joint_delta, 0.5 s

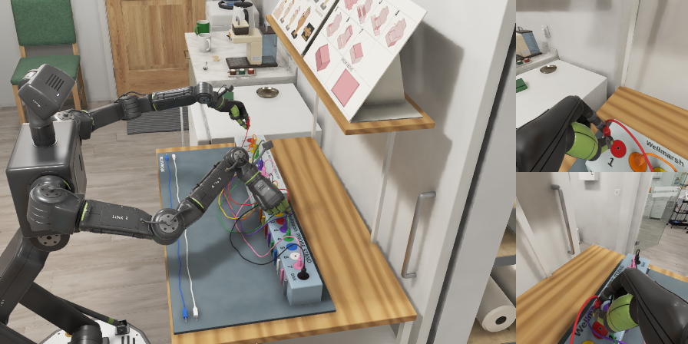R joints 73 9 -50 62 7 -95 114, 719 -158 141, 55 15 -82, 26 -97 0, 0, tips 15 36 124, 16 58 126, 7 45 62, -10 43 56, -22 41 51. L joints 74 51 -59 69 50 -60 82, 697 414 136, 45 -36 -82, -62 -79 0, 1, tips 18 -36 124, 16 -57 126, 7 -45 62, -10 -43 56, -22 -41 51. Torso joints 417. Base. Camera 342 -1471 1148, 18 82 -54, 98 -20 2

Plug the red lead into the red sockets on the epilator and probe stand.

R501500500498501500498501t501513496i502487495m500500500r500500500l500500500 L500500500500501499500499t499486495i502514495r500500500l501500500 B500500500
